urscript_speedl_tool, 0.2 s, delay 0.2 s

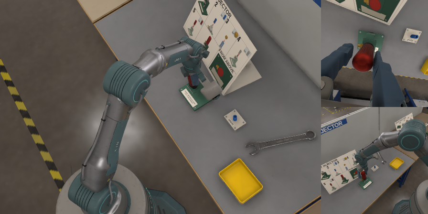R -94 1509 793, 0 100 0, 43 0 -90, 54. Base. Camera 1680, -14 90 41, 99 16 0

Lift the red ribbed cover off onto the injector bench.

speedl(in_tool([-0.049, -0.010, -0.002, -0.01, -0.03, 2.08]), a=5)
rq_move(103)
set_base([0.000, 0.000, 0.00])
